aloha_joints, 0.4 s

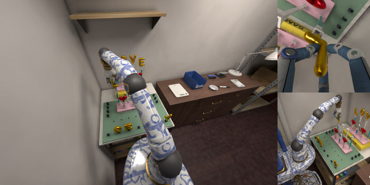R joints -13 47 14 45 -11 83 -67, 644 202 327, 9 3 -100, 0 100 3, 14, tips 0 -18 146, 13 7 145, -11 6 145. Torso joints 586. Base. Head -14 45. Camera 19 131 813, 68 -17 -71, -24 -97 0
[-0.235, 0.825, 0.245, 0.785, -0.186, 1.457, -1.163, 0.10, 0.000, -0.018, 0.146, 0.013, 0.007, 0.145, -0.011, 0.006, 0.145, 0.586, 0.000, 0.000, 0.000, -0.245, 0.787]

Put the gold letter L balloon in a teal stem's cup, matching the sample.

[-0.263, 0.893, 0.232, 0.660, -0.204, 1.544, -1.168, 0.00, 0.000, -0.006, 0.141, 0.005, -0.002, 0.140, -0.005, -0.001, 0.141, 0.586, 0.000, 0.000, 0.000, -0.245, 0.787]
